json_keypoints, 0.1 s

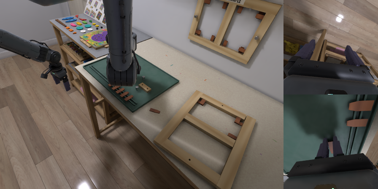R 246 -30 827, 0 0 -100, -100 5 0, 18. L 61 269 694, 0 0 -100, 0 100 0, 94. Base. Camera -306 -559 1395, 61 38 -69, 58 -81 6
{"right": {"points": [246.3, -30.4, 947.3, 265.1, -31.1, 827.3, 227.5, -29.2, 827.3]}, "left": {"points": [61.0, 269.3, 814.1, 61.0, 326.3, 694.1, 61.1, 212.3, 694.1]}, "base": [0.0, 0.0, 0.000]}

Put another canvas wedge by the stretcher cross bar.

{"right": {"points": [260.7, -53.2, 969.3, 278.8, -53.9, 849.3, 242.6, -52.2, 849.3]}, "left": {"points": [60.6, 269.3, 814.1, 60.7, 326.4, 694.1, 60.7, 212.4, 694.1]}, "base": [0.2, -0.1, 0.000]}
